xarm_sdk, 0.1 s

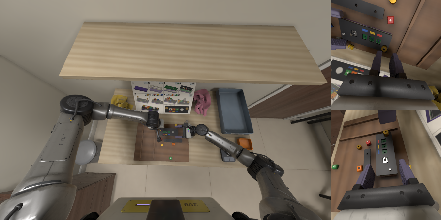R 355 -88 42, 3 86 -50, 100 -3 0, 62. L 379 44 80, -5 -15 -99, -6 99 -15, 23. Base. Head 0 69. Camera 216 0 833, 36 0 -93, 0 -100 0
right.set_servo_cartesian([355.3, -88.3, 42.5, 179.8, -59.8, 88.6])
right.set_gripper_position(559)
left.set_servo_cartesian([378.6, 43.9, 80.5, -171.5, -3.4, -177.3])
left.set_gripper_position(206)
base.move(0.0, 0.0, 0.0)
head.move(-0.1, 68.8)

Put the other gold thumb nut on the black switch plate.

right.set_servo_cartesian([354.7, -87.6, 57.1, 179.8, -59.6, 88.8])
left.set_servo_cartesian([384.3, 52.3, 83.3, -166.9, -8.3, -162.2])
base.move(0.0, -0.3, 0.0)
head.move(-0.2, 68.8)
